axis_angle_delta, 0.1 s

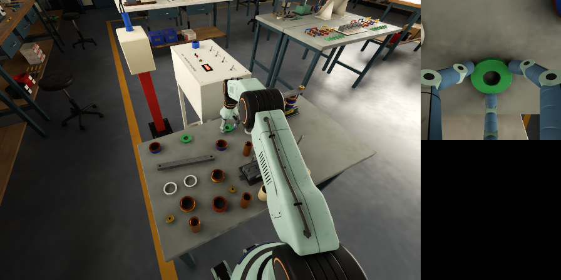R 630 -197 15, 0 0 -100, 50 87 0, 54, tips 0 -34 147, 31 18 147, -31 18 147. Base. Camera 42 178 709, 59 -27 -76, -42 -91 0

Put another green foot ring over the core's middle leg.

position: 0.0 0.0 -0.1; rotation: 0.07 1.00 -0.03 0.2; gripper: 3.8; thumb: 0.0 0.8 -0.3; index: -1.1 -0.6 -0.4; middle: 1.1 -0.6 -0.4
